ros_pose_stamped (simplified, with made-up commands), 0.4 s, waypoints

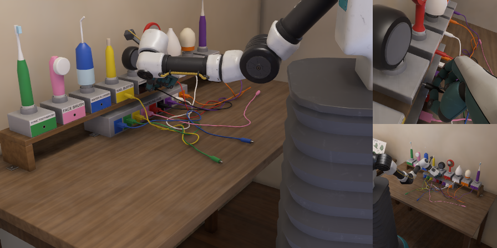R 532 -504 93, 36 -17 -92, -43 -90 -1, 0, tips 17 35 106, 19 55 108, 7 45 62, -10 44 55, -22 42 50. Base. Camera 202 827 533, 16 -91 -38, -99 -16 -1
pose: {position: {x: 0.5316, y: -0.5040, z: 0.0928}, orientation: {x: 0.955, y: -0.219, z: 0.196, w: 0.042}}
gripper: {position: 0.0001}
thumb: {thumb_x: 0.0172, thumb_y: 0.0351, thumb_z: 0.1062}
index: {index_x: 0.0187, index_y: 0.0551, index_z: 0.1083}
middle: {middle_x: 0.0066, middle_y: 0.0453, middle_z: 0.0624}
ring: {ring_x: -0.0098, ring_y: 0.0436, ring_z: 0.0553}
little: {little_x: -0.0218, little_y: 0.0417, little_z: 0.0504}
base: {forward: 0.0000, left: 0.0000, turn_left: 0.000}

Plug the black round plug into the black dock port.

pose: {position: {x: 0.5352, y: -0.5053, z: 0.0936}, orientation: {x: 0.955, y: -0.219, z: 0.198, w: 0.042}}
gripper: {position: 0.0000}
thumb: {thumb_x: 0.0194, thumb_y: 0.0523, thumb_z: 0.0972}
index: {index_x: 0.0219, index_y: 0.0382, index_z: 0.0965}
middle: {middle_x: 0.0066, middle_y: 0.0453, middle_z: 0.0625}
ring: {ring_x: -0.0099, ring_y: 0.0437, ring_z: 0.0549}
little: {little_x: -0.0213, little_y: 0.0413, little_z: 0.0509}
base: {forward: -0.0001, left: 0.0002, turn_left: 0.000}
